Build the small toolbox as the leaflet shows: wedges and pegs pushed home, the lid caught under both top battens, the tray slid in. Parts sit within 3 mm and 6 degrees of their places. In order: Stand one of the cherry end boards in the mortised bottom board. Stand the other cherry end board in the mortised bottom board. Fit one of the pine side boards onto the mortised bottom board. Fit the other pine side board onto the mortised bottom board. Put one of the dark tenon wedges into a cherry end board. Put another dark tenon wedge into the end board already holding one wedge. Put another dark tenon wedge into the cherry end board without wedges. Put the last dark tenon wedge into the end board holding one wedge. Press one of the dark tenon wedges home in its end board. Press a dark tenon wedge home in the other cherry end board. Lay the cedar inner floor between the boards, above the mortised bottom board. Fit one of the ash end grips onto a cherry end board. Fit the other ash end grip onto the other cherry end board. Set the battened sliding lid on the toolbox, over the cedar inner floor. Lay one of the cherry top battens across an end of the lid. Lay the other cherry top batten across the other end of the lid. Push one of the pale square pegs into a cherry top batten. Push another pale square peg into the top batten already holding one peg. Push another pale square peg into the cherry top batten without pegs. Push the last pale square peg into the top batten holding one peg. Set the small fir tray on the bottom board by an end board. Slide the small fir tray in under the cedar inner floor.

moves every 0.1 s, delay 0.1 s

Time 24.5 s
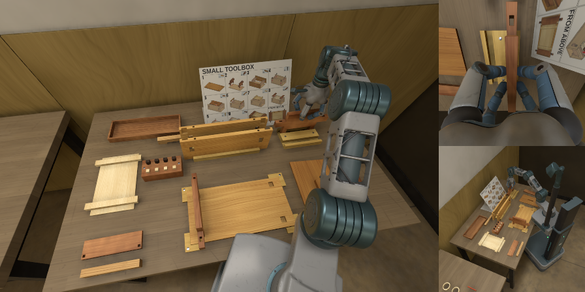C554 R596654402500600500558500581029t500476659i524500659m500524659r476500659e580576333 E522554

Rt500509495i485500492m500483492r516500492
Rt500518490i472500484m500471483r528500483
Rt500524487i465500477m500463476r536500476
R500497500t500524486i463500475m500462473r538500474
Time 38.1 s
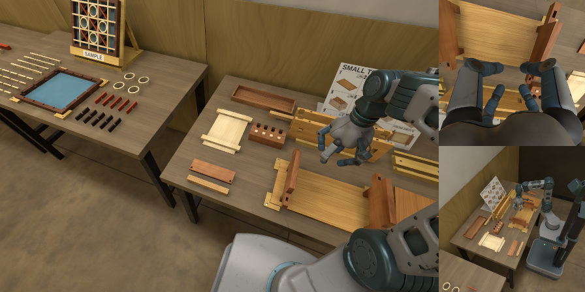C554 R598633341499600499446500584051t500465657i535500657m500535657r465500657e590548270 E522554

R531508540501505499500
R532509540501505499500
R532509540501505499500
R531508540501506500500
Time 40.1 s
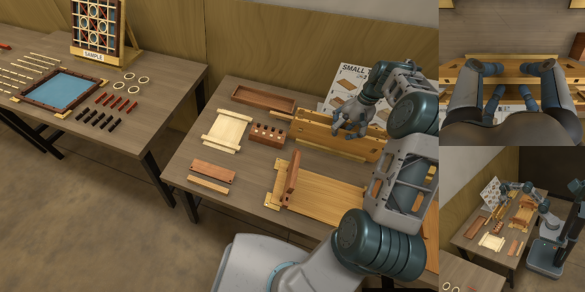C554 R628655377500600500461500592042t500469657i531500657m500531657r469500657e603570312 E522554

Rt500512500i488500500m500488500r512500500
R500502500t500503499i495500498m500495498r505500498
Rt500511495i483500492m500483492r517500492
R500500500t500519488i470500481m500469480r530500481
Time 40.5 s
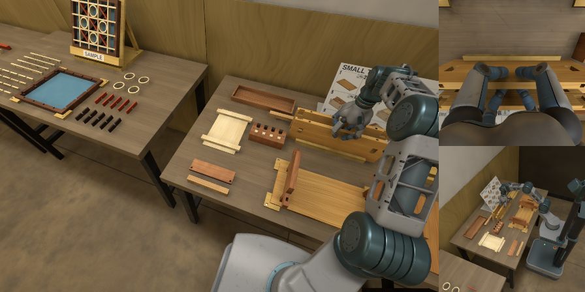C554 R628657377500600500461500592023t500479656i521500656m500521657r479500656e603571312 E522554

Rt500524485i463500475m500463474r536500475
Rm500465475r535500476
Rt500522487i465500476m500465476r534500477
hold
R500498500t500521488
R500497500
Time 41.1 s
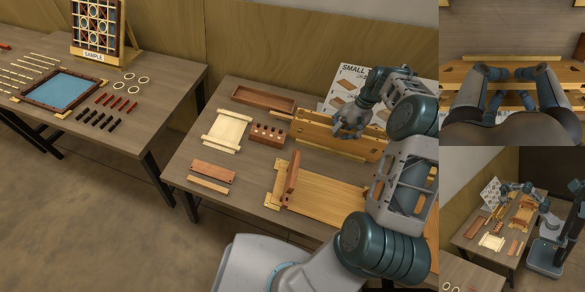C554 R627657377500600500461500592021t500480655i520500656m500520656r480500656e603571312 E522554

hold
hold
hold
R500487499
R501473499
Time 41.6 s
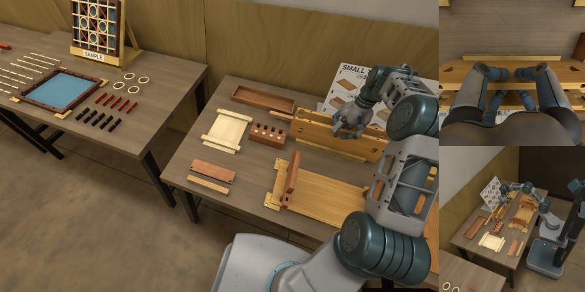C554 R627656377500600500461500592021t500480655i520500656m500520656r480500656e603570312 E522554

R501459500
R500450500
R499446498
R497447495
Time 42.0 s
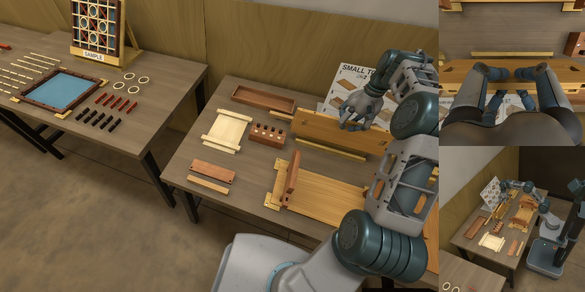C554 R628638377500600500461500592021t500480655i520500656m500520656r480500656e601566310 E522554

R493452484
R489460472e496482471
R484473460e499481457
R482486453e496480449
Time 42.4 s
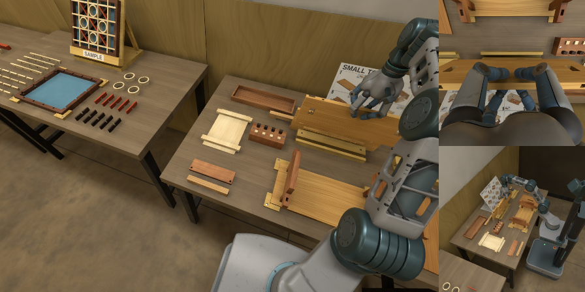C554 R624619369500600501461499592021t500480655i520500656m500520656r480500656e599559298 E522554

R480493450
R478495449
R479496449
R480496449
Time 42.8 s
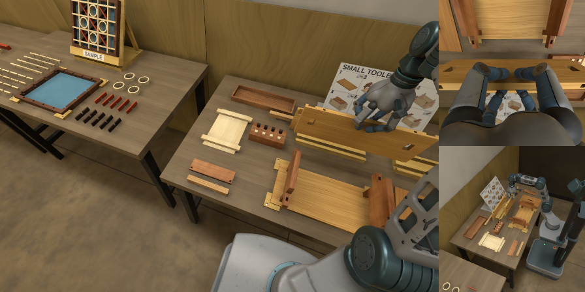C554 R615616345500600501461499592021t500480655i520500656m500520656r480500656e595550275 E522554

R480496450
R479496449
R479496449
R479496449
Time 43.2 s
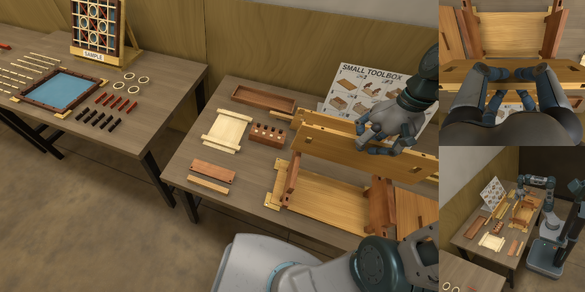C554 R607615326501600501461499592021t500480655i520500656m500520656r480500656e591547252 E522554

R479496450
R479496450
R480496450e500509449
R480498450e503512450
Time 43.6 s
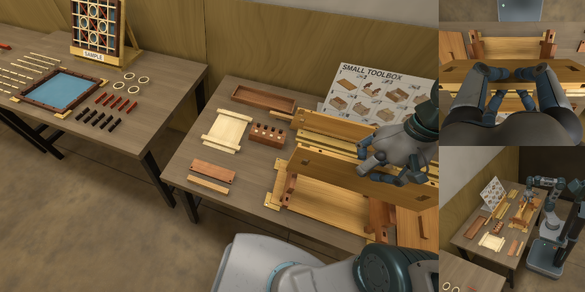C554 R597613302500600501461499592021t500480655i520500656m500520656r480500656e590550229 E522554

R482506453e505514454
R483515459499500501500e506514458
R487526470e506510471
R492534481e504506483
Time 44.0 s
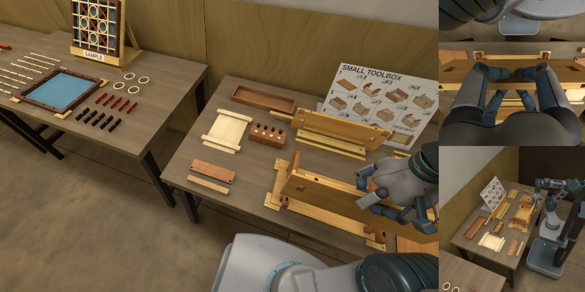C554 R591618286500600501461499592021t500480655i520500656m500520656r480500656e594557212 E522554

R496538492e501497495
R499538499
R501537502
R502536504
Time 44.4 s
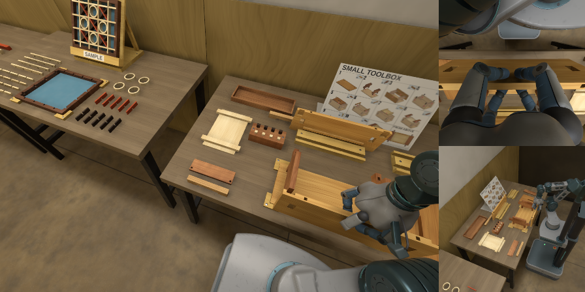C554 R590637283500600500461500592021t500480655i520500656m500520656r480500656e594556213 E522554

R502535504
R501534502
R501528503
R501521503
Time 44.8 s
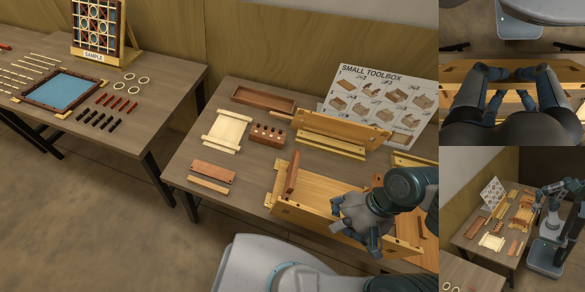C554 R590651284499600500461500592021t500480655i520500656m500520656r480500656e592548223 E522554

R501510501
hold
R500499500
hold
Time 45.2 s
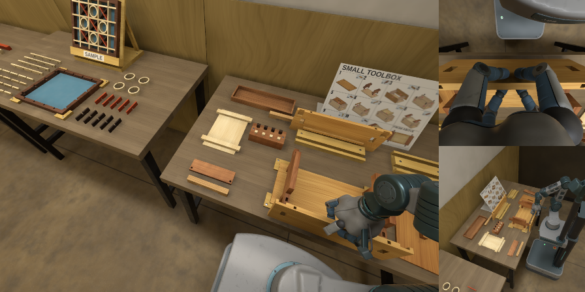C554 R590655285500600500461500592021t500480655i520500656m500520656r480500656e592548226 E522554

hold
R500499501501500500500
R501500502
R502500503
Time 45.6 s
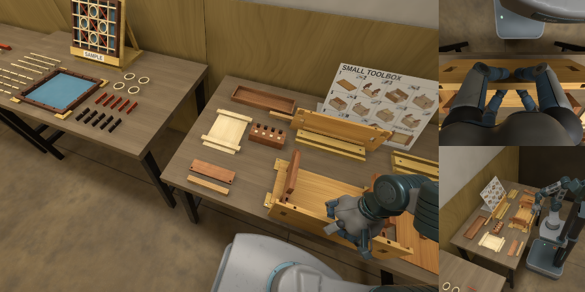C554 R590655285500600501461499592021t500480655i520500656m500520656r480500656e592548226 E522554

R502499503t500520489i465500475m500465475
R501498504e496501502
R501498504e495501503
R501499503
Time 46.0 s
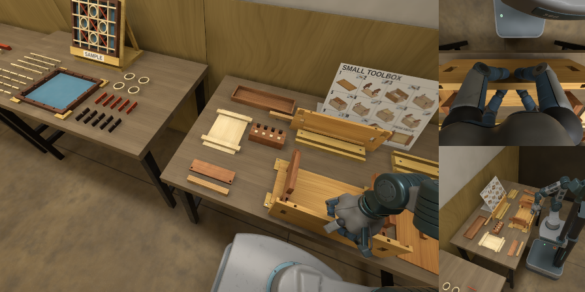C554 R591655287500600501461499592021t500480655i520500656m500520656r480500656e590547227 E522554

R502499504
R502499506
R502498506
R502498506
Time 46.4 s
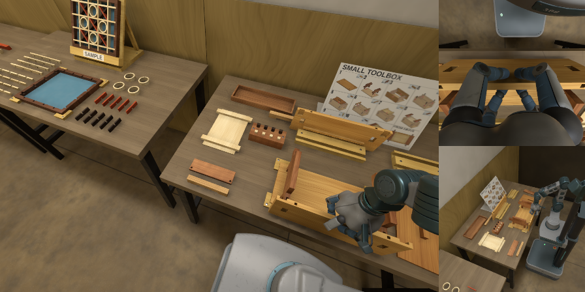C554 R592655288500600501461499592021t500480655i520500656m500520656r480500656e591547230 E522554

R502498505e496501504
R502498505
R502498504
R503498506
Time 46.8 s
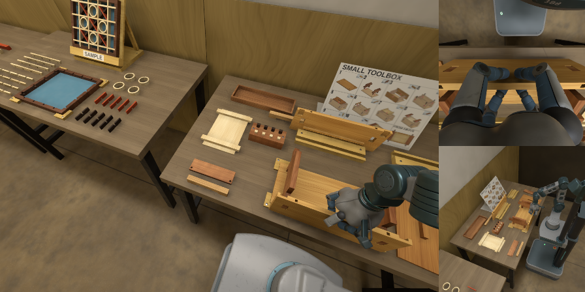C554 R593655291500600501461499592021t500480655i520500656m500520656r480500656e590547232 E522554

R503498506
R502498505
R502499505
R502498506
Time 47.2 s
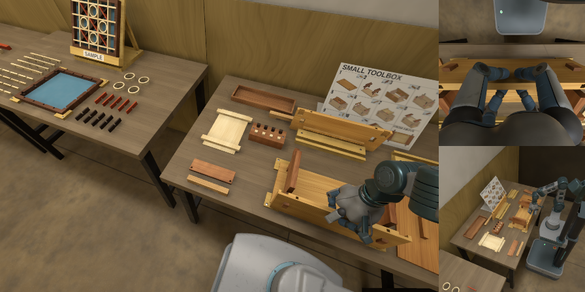C554 R594654293499600501461499592021t500480655i520500656m500520656r480500656e590547234 E522554

R502498506
R502498506
R502499505
R502499505
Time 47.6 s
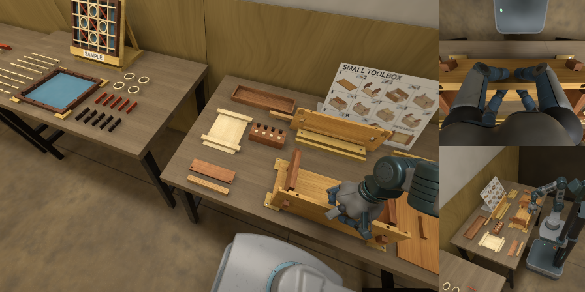C554 R595654295499600501461499592021t500480655i520500656m500520656r480500656e591548236 E522554

R502499505
R502499505
R502498504
R501498502
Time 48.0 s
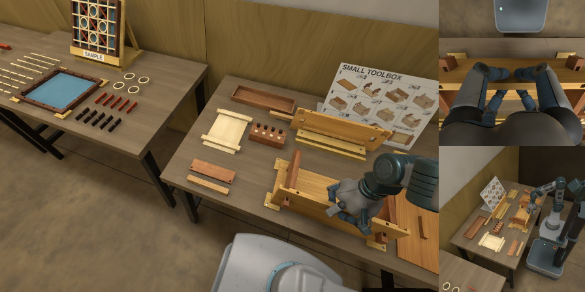C554 R595655297499600501461499592021t500480655i520500656m500520656r480500656e591548238 E522554

hold
hold
R500501500t500510495i481500489m500481489r519500490
Rt500501500i501500500m500501500r499500500
Rt500498500i502500500m500502500r498500500
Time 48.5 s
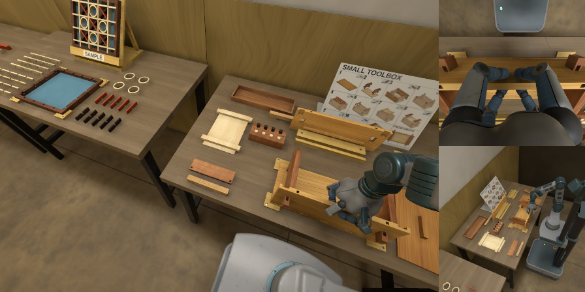C554 R595655298500600501461499592022t500480655i521500656m500520656r480500656e591548238 E522554

Rt500496500i504500500m500504500r496500500
Rt500492500i508500500m500508500r492500500
Rt500490501i510500501m500511501r490500501
Rt500490502i510500501m500508501r492500501
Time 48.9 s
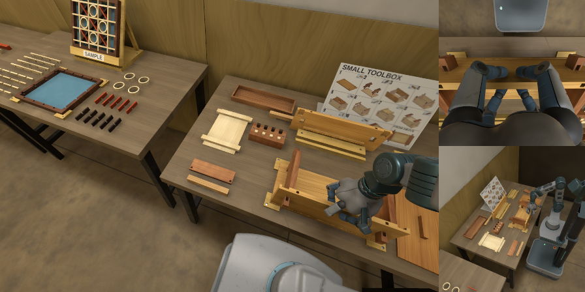C554 R596655298500600501461499592038t500471656i529500656m500528656r472500656e591548238 E522554

R500500499t500496501i505500501
Ri501500501
Ri499500500
Rt500501500
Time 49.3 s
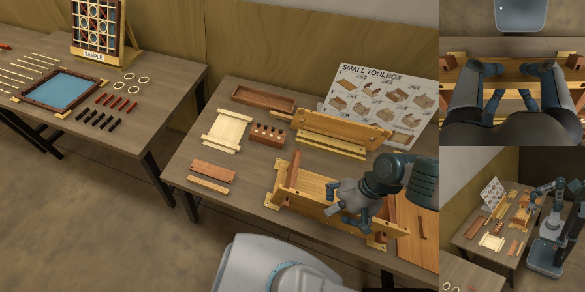C554 R596655297500600501461499592046t500467657i533500657m500532657r468500657e591548238 E522554

hold
hold
hold
R500501500
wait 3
R500489500
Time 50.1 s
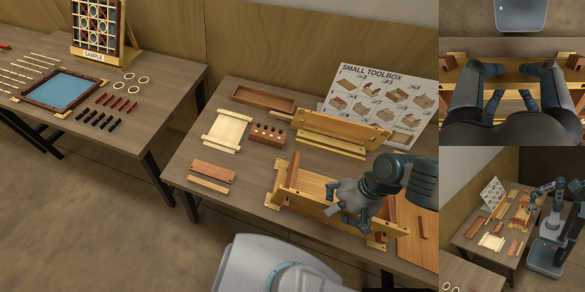C554 R596655297500600501461499592046t500467657i533500657m500532657r468500657e591548238 E522554

R501477500t500497500i503500500m500503500r497500500
R502470502
R504470508
R509480524
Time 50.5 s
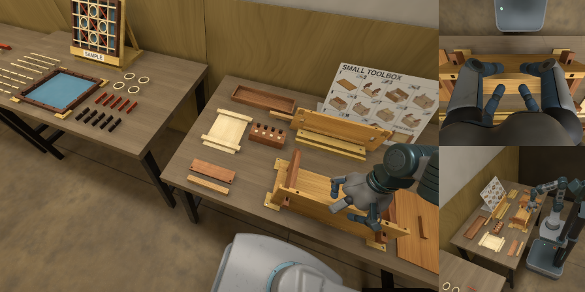C554 R597644299500600502461498592051t500465657i535500657m500535657r465500657e591547233 E522554

R515491539
R519498548
R520500549
R519500549
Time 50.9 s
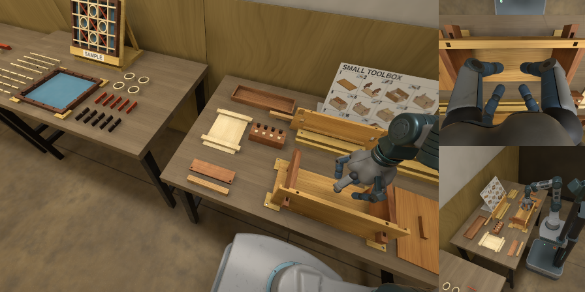C554 R605641320499600501461499592051t500465657i536500657m500535657r465500657e594549251 E522554

R519500549
R520500549
R520500549e511518545
R519500549e510518544
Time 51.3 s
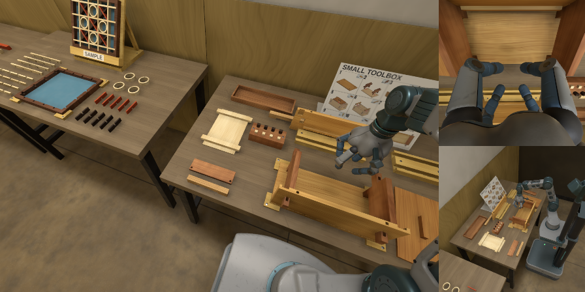C554 R613641341499600500461499592051t500465657i536500657m500535657r465500657e599555271 E522554

R519501549e509517544
R519501550e509519546
R520501549500500499500e509523547
R520500548
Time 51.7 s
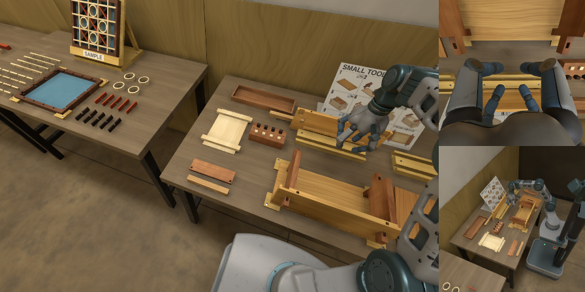C554 R621641359499600500461500592051t500465657i536500657m500535657r465500657e603563291 E522554

R519500549
R519500549
R519501548
R515502539
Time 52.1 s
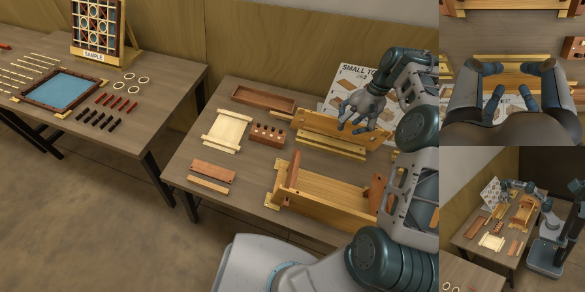C554 R630641382499600500461500592051t500465657i536500657m500535657r465500657e606575312 E522554

R511503530
R510503525
R508507519
R504513512
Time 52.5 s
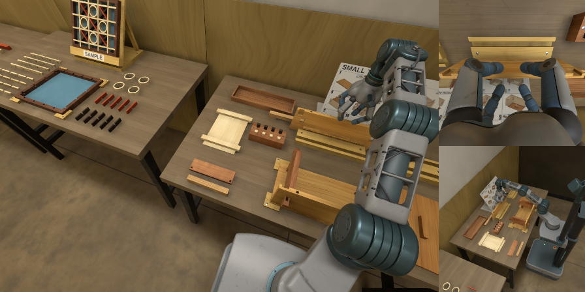C554 R633643391500600500461500592051t500465657i536500657m500535657r465500657e605584324 E522554

R503510505
hold
R500501501
hold
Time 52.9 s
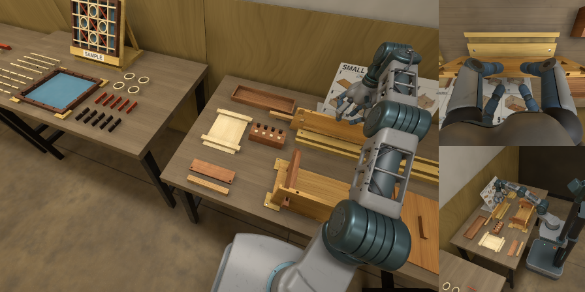C554 R634646392500600500461500592051t500465657i536500657m500535657r465500657e605587326 E522554

hold
R500505500
R500512500
R500517500
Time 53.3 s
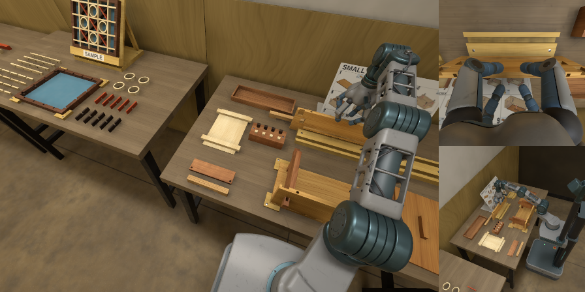C554 R634649392500600500461499592051t500465657i536500657m500535657r465500657e606588326 E522554

R500518500t500502500i498500500m500499500r501500500e499499501
R499516500t500511500i488500500m500489500r511500500e499499501
R499514500
R501509500t500511500i488500500m500489500r511500500
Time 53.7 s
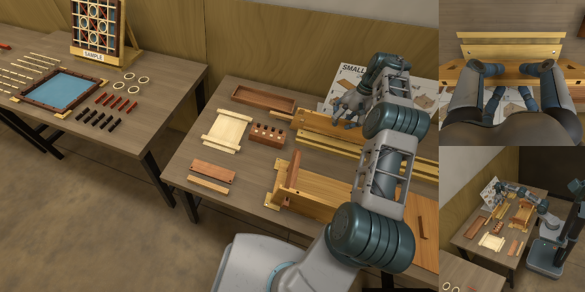C554 R633656392500600500461500592036t500473657i528500658m500528657r472500657e606588326 E522554

R501503500t500510500i490500500m500489500r511500500
Rt500505498i492500497m500493497r507500497
Rt500513493i478500488m500479489r521500489
Rt500522486i466500476m500466477r533500477
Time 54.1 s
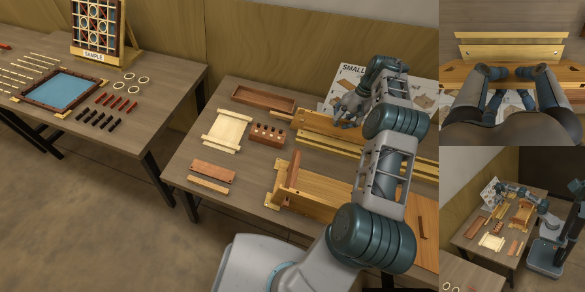C554 R633657392500600500461500592023t500480656i520500657m500521657r479500656e606588326 E522554

Rt500523486i465500475m500465476r535500476
Rm500465476
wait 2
R500497500
hold
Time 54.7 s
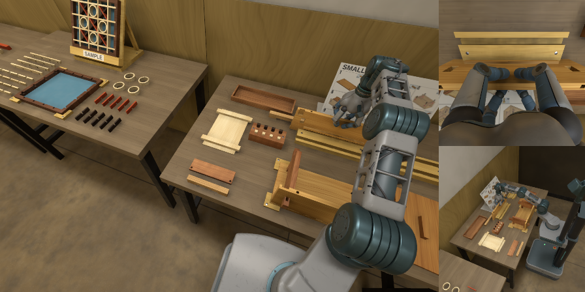C554 R634657392500600500461500592021t500481655i519500656m500520656r480500656e606588326 E522554

hold
hold
R500487499
R500475498
R497466490
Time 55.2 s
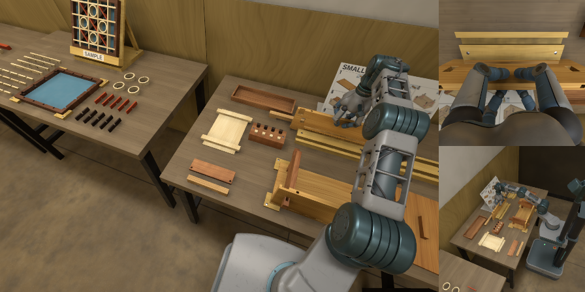C554 R634653392500600500461500592021t500481655i519500656m500520656r480500656e605587325 E522554

R492465480
R487476467
R482490457
R480499451500500501500
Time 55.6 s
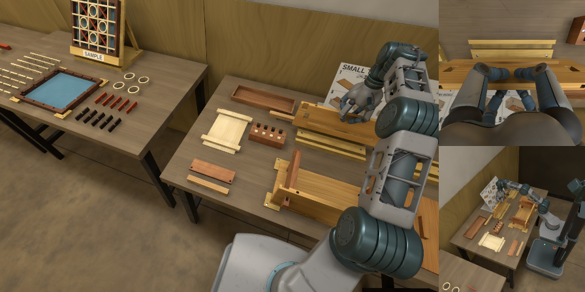C554 R630642382500600501461499592021t500481655i519500656m500520656r480500656e604571311 E522554

R480501451
R481503452
R481506455e495481458
R484513462
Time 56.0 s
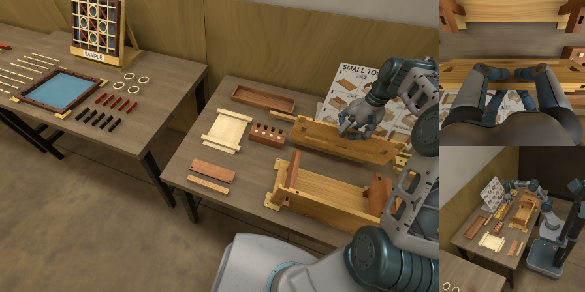C554 R621644361500600501461499592021t500481655i519500656m500520656r480500656e601559291 E522554

R488521470
R493522483
R497518493
R499509498
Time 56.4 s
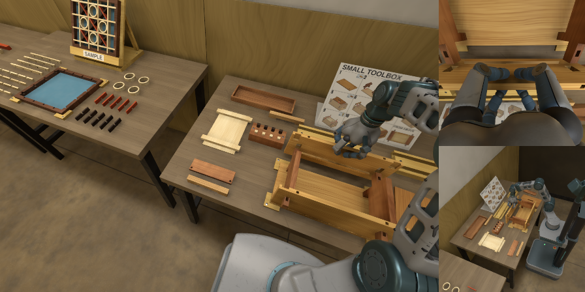C554 R617653351499600501461499592021t500481655i519500656m500520656r480500656e601558286 E522554

hold
hold
hold
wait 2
R500500500
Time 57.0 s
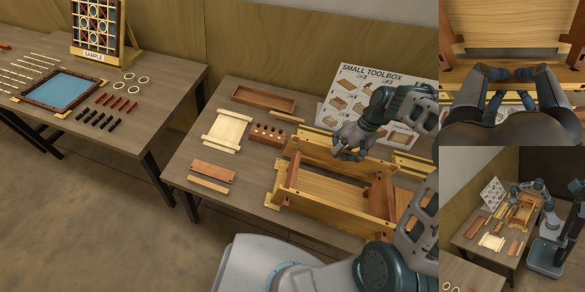C554 R617654350499600501461499592021t500481655i519500656m500520656r480500656e601558287 E522554

Rt500520488m500465475r534500476
hold
hold
hold
R499499499501500500500
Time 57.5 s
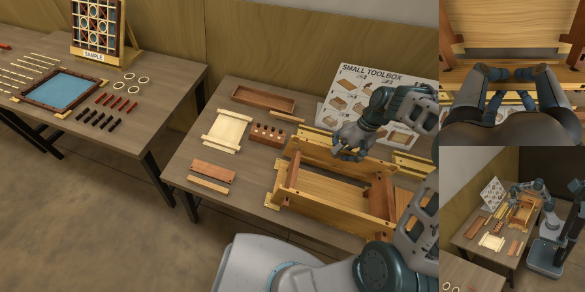C554 R617655350499600501461499592021t500481655i519500656m500520656r480500656e601559287 E522554

R499500498
R499500496
R499499496
R498499496
